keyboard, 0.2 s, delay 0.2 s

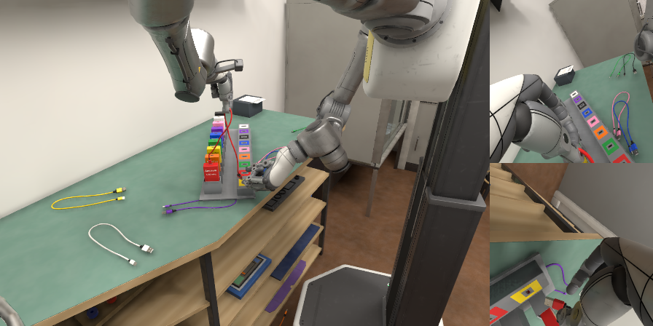R -10 467 780, -82 26 51, -30 57 -76, 11, tips 15 31 135, 16 70 136, 7 47 80, -11 44 71. L -56 280 826, 13 97 19, -10 20 -97, 0, tips 19 -45 123, 20 -54 123, 7 -49 68, -11 -46 60. Base. Camera 1373, -2 48 88, 100 4 0

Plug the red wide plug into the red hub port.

R> a7 f1 w4 x1
